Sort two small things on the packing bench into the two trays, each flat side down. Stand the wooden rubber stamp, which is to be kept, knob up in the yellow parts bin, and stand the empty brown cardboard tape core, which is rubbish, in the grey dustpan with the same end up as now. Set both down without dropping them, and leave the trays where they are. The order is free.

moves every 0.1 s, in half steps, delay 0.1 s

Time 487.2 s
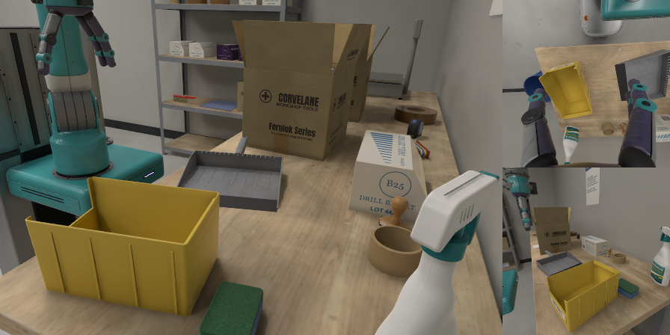C523 R429519394500600500540500591106t500437622i510562623m490562623e397481449

hold
R513504498501506502500
R534512495503516508500
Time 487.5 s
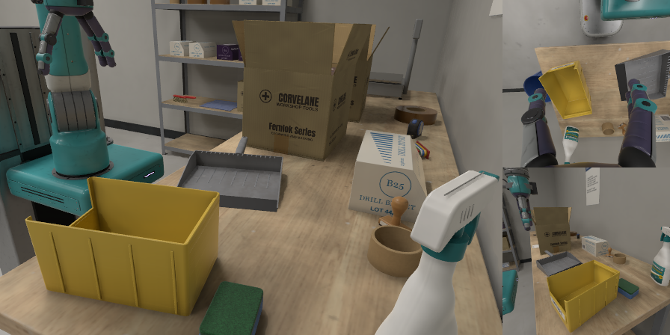C523 R429519394500600500541500591106t500437622i510562623m490562623e397481449

R550520491505526511500
R559522489507534512500
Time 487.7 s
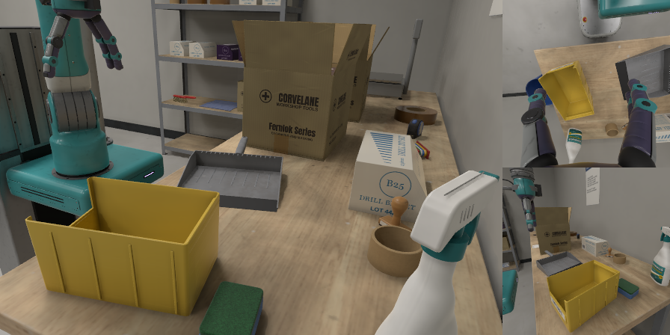C523 R433520394497600501547500588106t500437622i510562623m490562623e399481446

R559522489508536511500
R557522490509538513500
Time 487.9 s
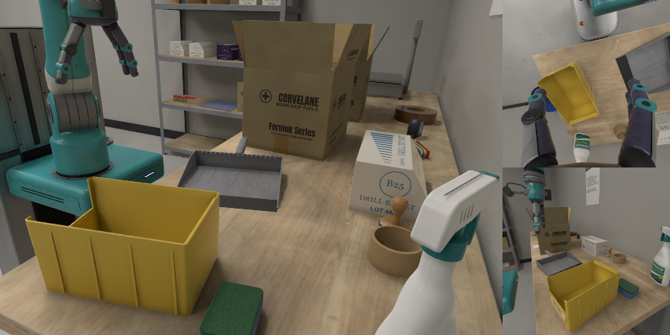C523 R439523392493600504558501582106t500437622i510562623m490562623e404483442

R557524490511538512500
R559522489511538509500
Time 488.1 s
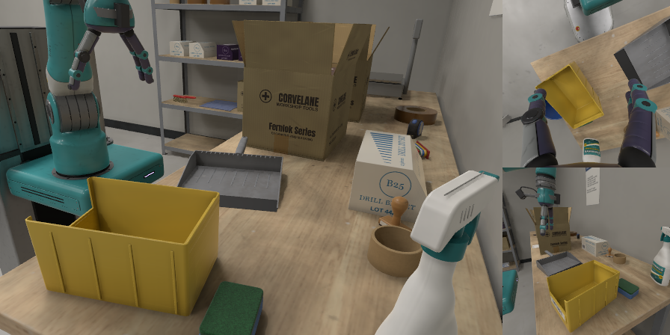C523 R445525392489599509568501573106t500437622i510562623m490562623e409485436

R559522489509538506500
R559522489508538504500
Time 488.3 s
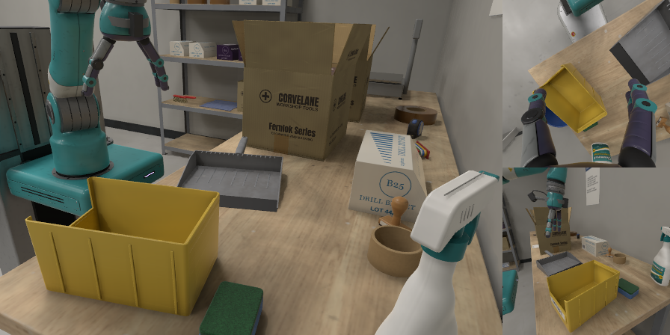C523 R451527390487598515577500563106t500437622i510562623m490562623e415489431

R557524490506538498500
R557522490505540494500
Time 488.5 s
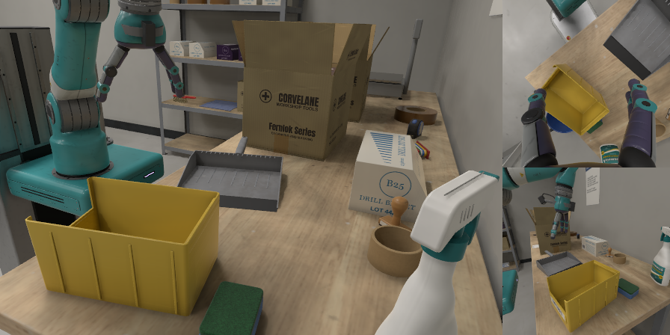C523 R457529389488597519585500552106t500437622i510562623m490562623e420493426

R555520490506540488500
R555520490507538485500
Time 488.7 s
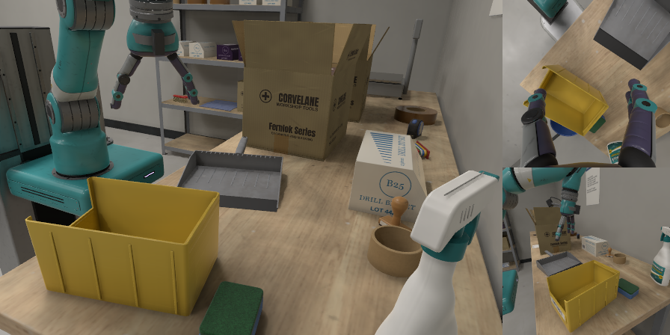C523 R463532389494597522592497539106t500437622i510562623m490562623e424496423

R552520489507536485500
R550520491508536484500
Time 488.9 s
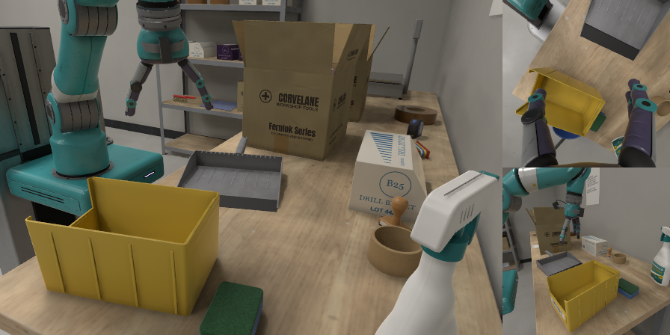C523 R469534388502597525596492527106t500437622i510562623m490562623e425499420

R550518491510536483500
R550518491514536482500
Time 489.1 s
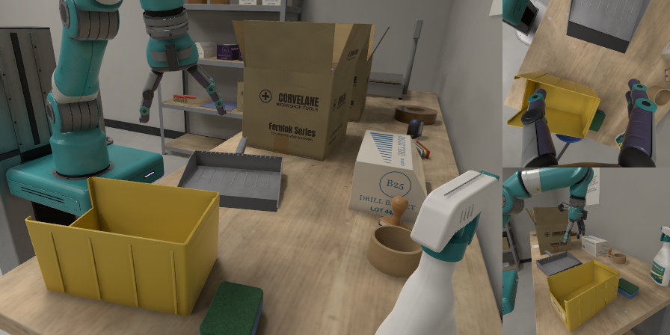C523 R474536387510596527598486514106t500436622i510562623m490562623e426500419

R549520489515536484500
R549520489518534484500
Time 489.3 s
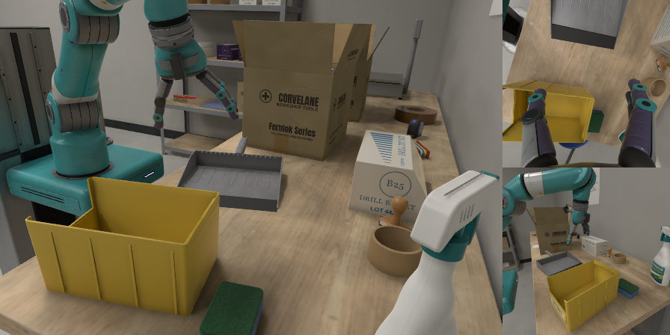C523 R479538386519594530598480501106t500436622i510562623m490562623e427502417

R549518489518534484500
R549518489521532485500
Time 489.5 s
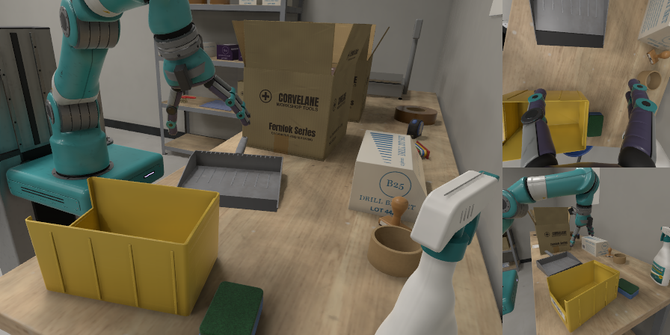C523 R485540385527590533596476488106t500436622i510562623m490562623e428504415

R547518490521532485500
R549520489521532485500
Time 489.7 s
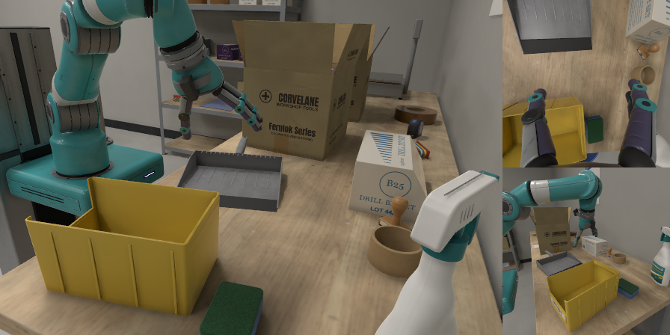C523 R490542384535586536593473475106t500436622i510562623m490562623e428506413

R550520491522532486500
R550520491524532485500
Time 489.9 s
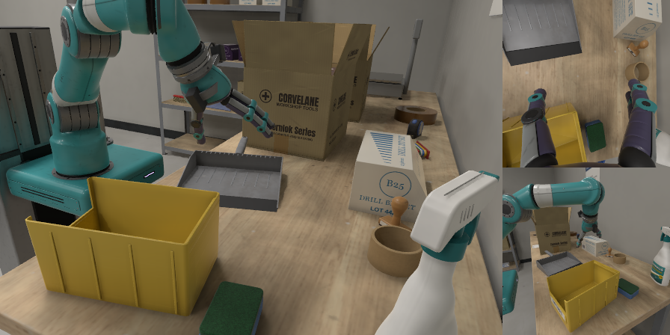C523 R495544383543582538588471463106t500436622i510562623m490562623e429508412

R550520491524532485500
R550520491524532485500
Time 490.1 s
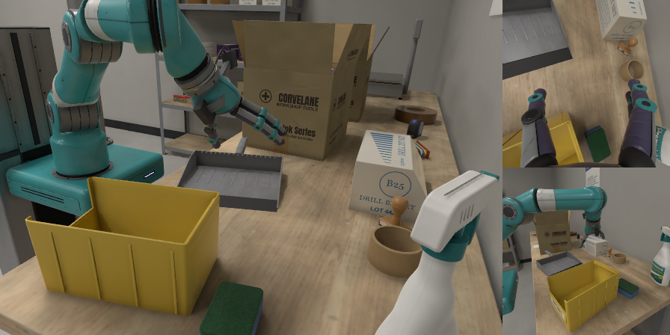C523 R500546382551576540582471451106t500436622i510562623m490562623e430510411

R552522489524530485500
R553522488524530485500
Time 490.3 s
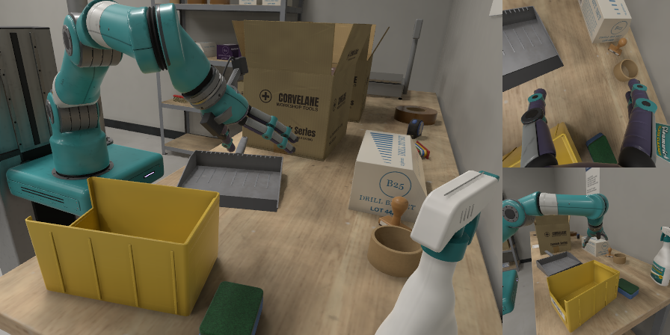C523 R505548381559570540575472440106t500436622i510562623m490562623e430511410

R555522490525532487500
R556524491526532488500
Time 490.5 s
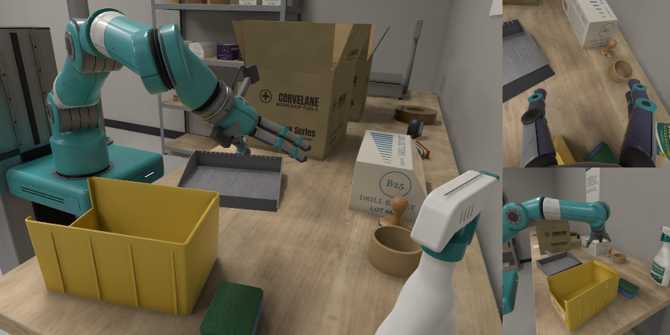C523 R511550380566564540567474430106t500436622i510562623m490562623e432513409

R560524491525532490500
R562524490523532491500
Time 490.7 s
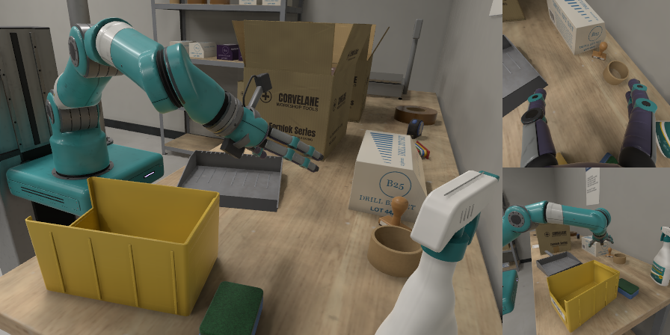C523 R517553380572558538558479421106t500436622i510562623m490562623e433515408

R563524488523534491500
R566526489522534493500
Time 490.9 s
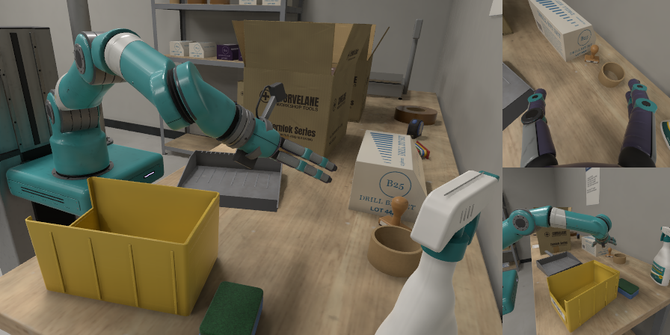C523 R523555379578553534549485414106t500436622i510562623m490562623e435518408

R567528490521536495500
R570528491518538494500
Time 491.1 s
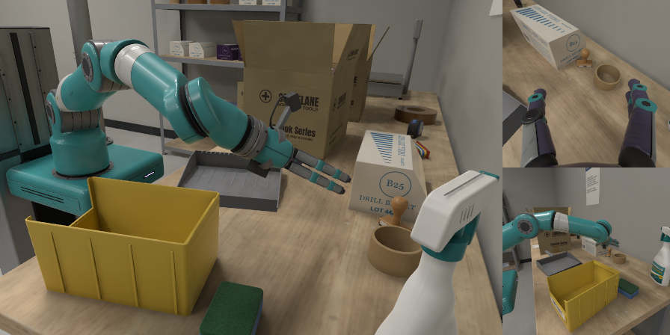C523 R530558377582549529538491408106t500436622i510562623m490562623e438522408

R567526490514540492500
R566526489510540493500
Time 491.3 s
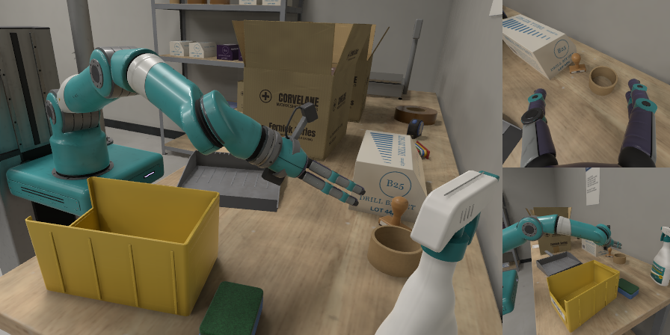C523 R537561376587545521526497403106t500436622i510562623m490562623e441524409

R563528491506540491500
R561528492502540486500
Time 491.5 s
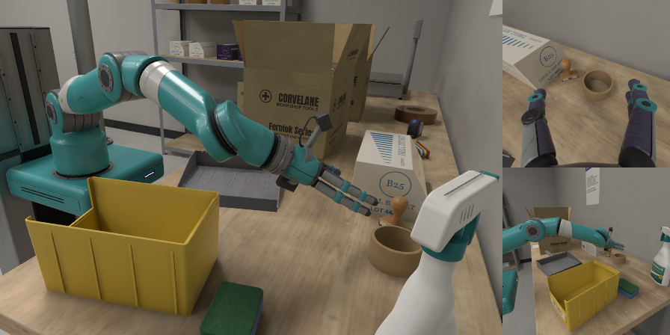C523 R544563375590543511513500401106t500436622i510562623m490562623e444526411

R554530493499540486500
R551534492498538484500
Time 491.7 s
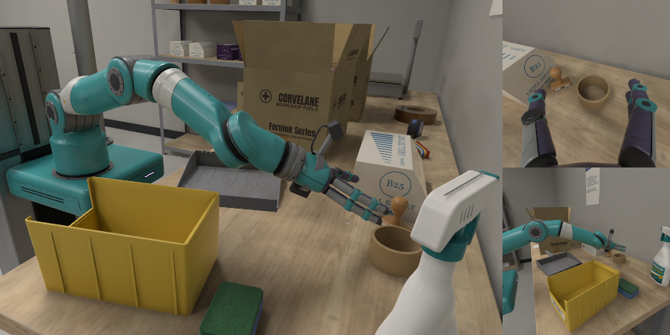C523 R550566374593538500499501400106t500436622i510562623m490562623e447528413

R542542494498532487500
R535552494497524492500
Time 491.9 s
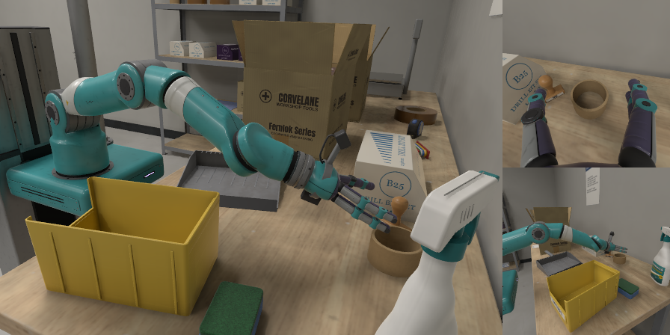C523 R555570374594533488487501401106t500436622i510562623m490562623e450531416

R524544495498514497500
R512522496
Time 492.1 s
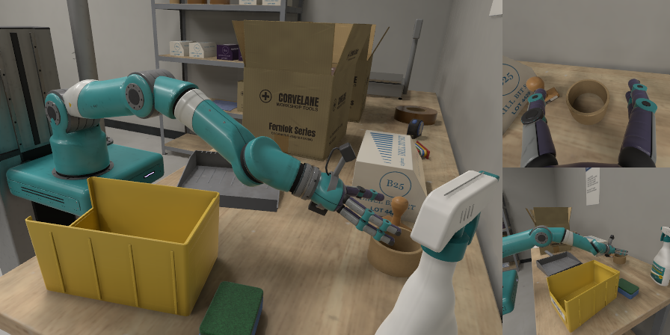C523 R558575373593531481480500402106t500436622i510562623m490562623e452535417

hold
hold
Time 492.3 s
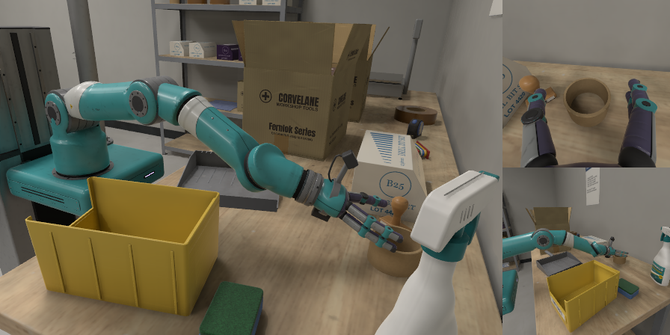C523 R559576373593530480479500402106t500436622i510562623m490562623e453539417

R502504499500502500500t500501500i500499500m500499500
R509520499500504500500t500505501i500498501m500498501
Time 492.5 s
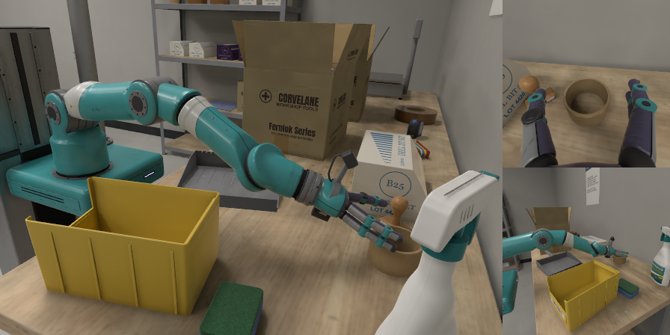C523 R559576373593530480479500402106t500436622i510562623m490562623e454539418

R515540497499508498500t500516505i500488504m500488504
R516550495t500504501i500497501m500497501
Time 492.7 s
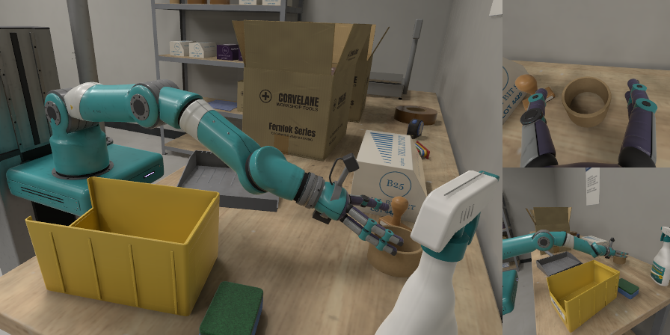C523 R560579372593530479477500403106t500440623i510561624m490561624e454540418

R515548497t500514503i500488503m500488503
R510536497t500495497i500503498m500503498
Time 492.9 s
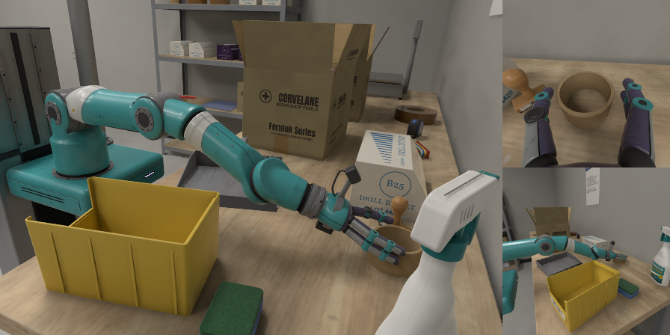C523 R562584372592530477475500403096t500446625i510556626m490556626e455546418

R506522498t500503500i500498500m500498500
R504510499t500517501i500488502m500488502
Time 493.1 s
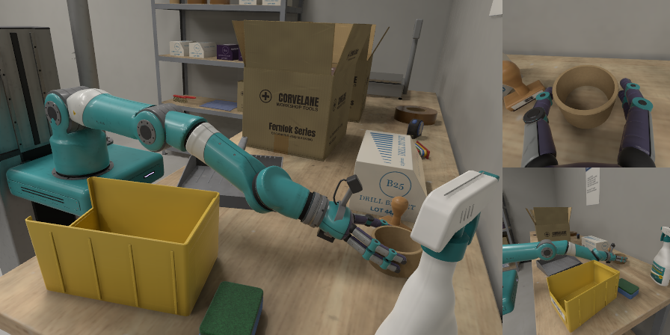C523 R563587372592530476475500403092t500447625i510554626m490554626e456553418

Rt500529500i500478502m500478502
Rt500490497i500506497m500506497
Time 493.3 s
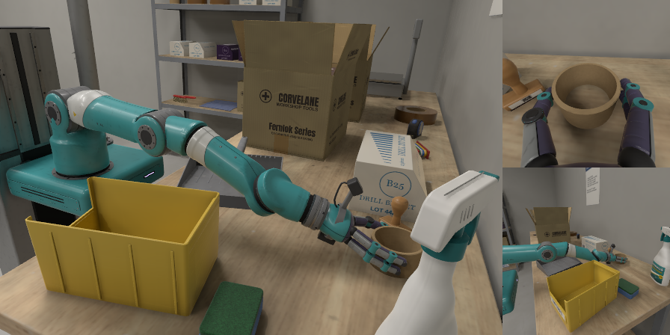C523 R563588372593530476475500403081t500454626i510550626m490550626e456555418

Rt500484495i500510496m500510496
Rt500482495i500512496m500512496
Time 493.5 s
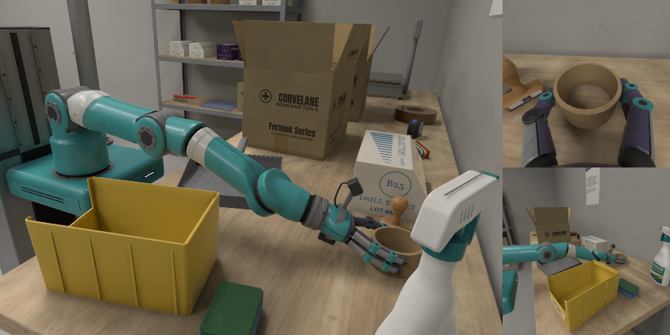C523 R563588372593530476475500403085t500451625i510551626m490551625e456556418

Rt500498498i500502498m500501498
Rt500510500i500496500m500496500
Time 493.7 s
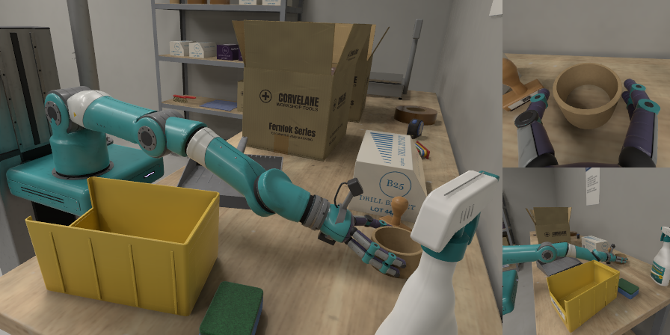C523 R563588372593530476475500403104t500440622i510558623m490558623e456556418

Rt500511501m500494500
Ri500494500m500494500
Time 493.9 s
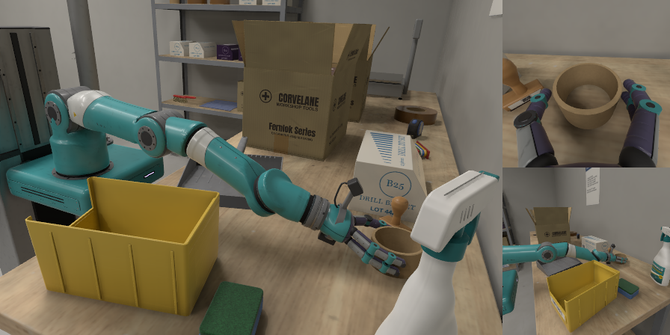C523 R563588372593530476475500403093t500447622i510555623m490555623e456556418

Ri500495500m500495500
Ri500495500m500495500
